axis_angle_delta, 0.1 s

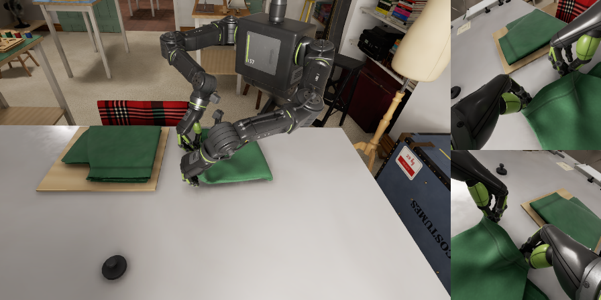R 545 71 44, -6 31 -95, 95 -28 -15, 0, tips 9 45 122, 22 49 125, 4 62 124, -12 58 120, -27 52 109. L 618 169 42, -31 -5 -95, -64 75 17, 0, tips 11 -48 124, 22 -53 126, 4 -60 125, -12 -58 120, -27 -51 110. Base. Camera 982 583 618, -57 -49 -66, -67 74 3

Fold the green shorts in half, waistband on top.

right position: 0.4 -0.3 -0.3; rotation: -0.64 -0.77 0.05 1.3; thumb: 1.1 2.8 -1.6; index: -0.4 -2.1 -1.1; middle: 0.0 -0.6 -0.3; ring: 0.0 0.0 0.0; little: 0.0 0.0 0.0
left position: 0.4 -0.3 -0.3; rotation: -0.63 -0.78 0.02 1.3; thumb: 0.9 -3.5 -2.0; index: -0.4 2.4 -1.2; middle: 0.1 0.9 -0.4; ring: 0.0 0.0 0.0; little: 0.0 0.0 0.0
base: 0.0 0.0 0.0
